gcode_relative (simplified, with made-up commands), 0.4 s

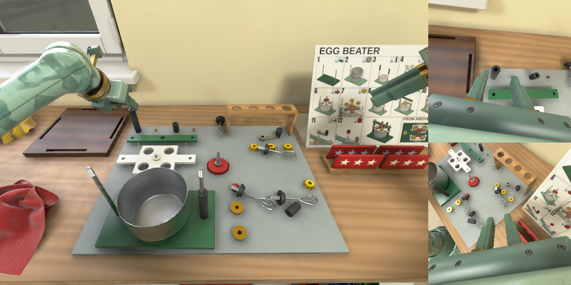R 540 -319 1089, 30 54 -78, 87 -50 -1, 20. L 701 257 971, 63 -11 -77, -18 -98 -1, 42. Base. Head 0 42. Camera 193 0 1281, 74 0 -67, 0 -100 0

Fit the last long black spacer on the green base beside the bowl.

T2 G91 G1 X23.4 Y3.2 Z-28.4 A-0.5 B0.0 C0.0 S41.8
